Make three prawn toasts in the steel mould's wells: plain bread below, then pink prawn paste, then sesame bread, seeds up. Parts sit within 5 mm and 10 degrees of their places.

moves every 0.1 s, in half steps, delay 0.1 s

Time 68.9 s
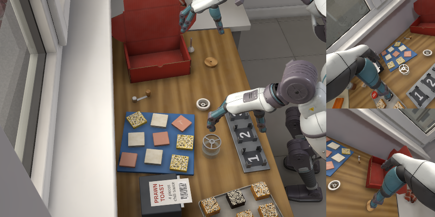C550 R533735544500600500401500514119t521486652i530630654m506630655e590711647 L551726423501600500599499486119t521514652i530370654m506370654e653746381

hold
B497498500
B491492500
B482484500
B474476500
B467470500
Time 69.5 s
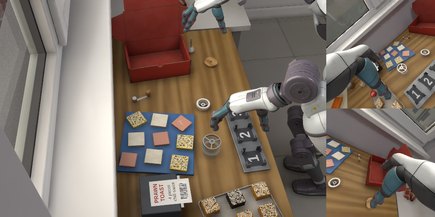C550 R539736548501600500401501514119t521486652i530630654m506630655e597711652 L558727427501600500599499486119t521514652i530370654m506370654e660746385

B464467500
B463466500
B466469499
B470473500
B477480500
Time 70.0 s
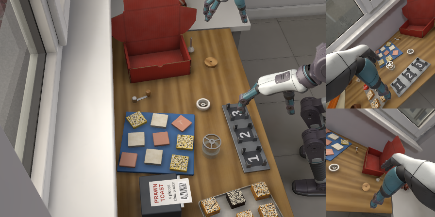C550 R560735563500600500401500514119t521486652i530630654m506630655e617711666 L579726442500600500599500486119t521514652i530370654m506370654e680746399

B486487500
hold
hold
hold
hold
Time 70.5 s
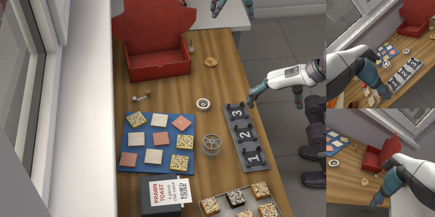C550 R563735565500600500401500514119t521486652i530630654m506630655e621711669 L581727444501600500599499486119t521514652i530370654m506370654e683746402

hold
hold
hold
hold
hold
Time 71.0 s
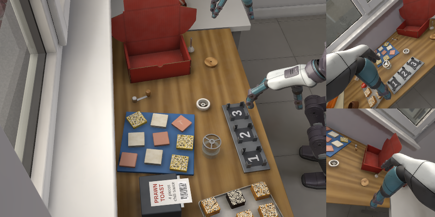C550 R564735565500600500401500514119t521486652i530630654m506630655e621711669 L582726444501600500599499486119t521514652i530370654m506370654e684746402

hold
hold
Li499500500m500503500
Li497500500m500524497
Li494500500m501558479
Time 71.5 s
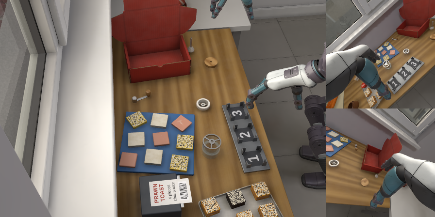C550 R564735565500600500401500514119t521486652i530630654m506630655e621711669 L582726444501600500599499486118t521514652i529370654m506379654e684746402

Li493500499m502566450
Lm502544446
Lm502515464
Lm501503487
Lm500501496
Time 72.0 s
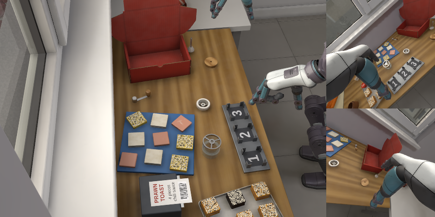C550 R564735565500600500401500514119t521486652i530630654m506630655e621711669 L582726444501600500599499486083t521514652i522374654m509445594e684746402

Li500501500
L496500499500500503500t500496501i500505500m500500499
L490500500501500506500t500493501i500506500
L471500498501500506500t500490501i499506499
L448500495t500490500i500506498
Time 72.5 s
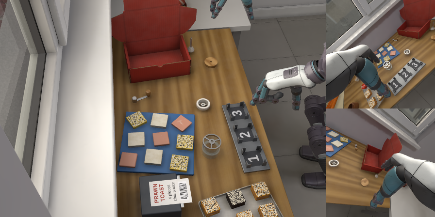C550 R564735565500600500401500514119t521486652i530630654m506630655e621711669 L579726444498600500599502486071t522506653i522384655m508446593e683746402

L421500494t500490500i500507499
L400502495t500490500i500508500
L388506494500498503500t500490500
L385514491500498503500t500495500i500505500
L391536491t500496500i500504500
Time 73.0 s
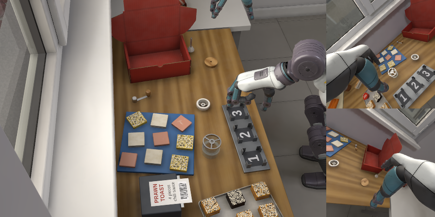C550 R564735565500600500401500514119t521486652i530630654m506630655e621711669 L555727442498600500599502487050t522491653i522395655m508446593e678724408

L401558491500498503500t500496500
L408574492i500503500m500500499
L409576493t499500500i499500500m500499500
L409576493t500499500i500499500m500500501
L409574493i500499500m500500501
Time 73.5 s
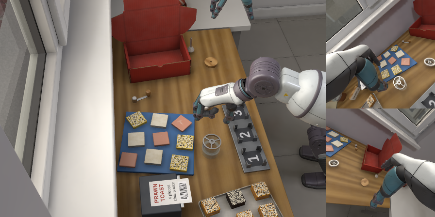C550 R564735565500600500401500514119t521486652i530630654m506630655e621711668 L531744440498600500599502487046t521488653i521397655m508445593e665717415

L409576493500498503500
L409576493t500499500
L409576493
L409576493499498502500
L408578494
